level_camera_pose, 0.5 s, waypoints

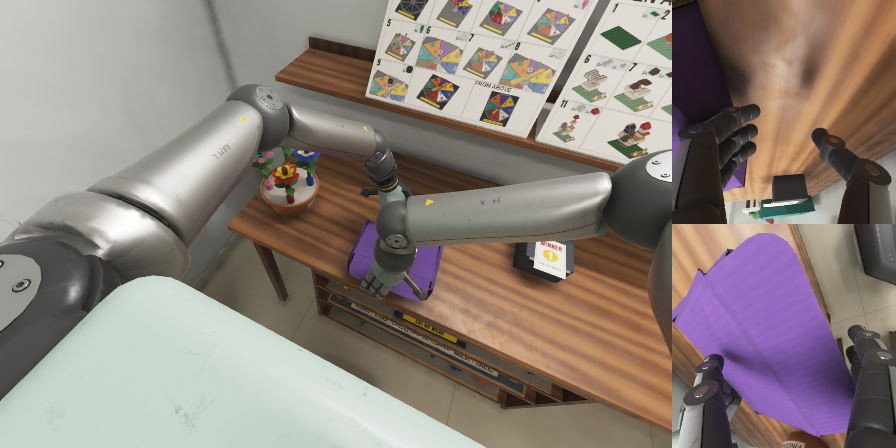R 144 653 316, 16 94 29, -73 31 -61, 126, tips 0 -76 145, 23 74 147, 0 75 147, -23 82 143. L 205 685 519, 42 91 -6, 40 -13 91, 58, tips 0 39 145, 23 -33 147, 0 -36 146, -23 -38 146. Base. Camera 1503, 0 81 58, 100 0 0
R536663329516594529427531439126t500500500i500500500m500500500r500500500 L551671380542591494540487591058t500500500i500500500m500500500r500500500 B500500500

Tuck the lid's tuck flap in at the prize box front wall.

R538668331526591534430542442126m500499500r500476510 L551672379542591494539487591063t500501500i500487499m500495501r500499501
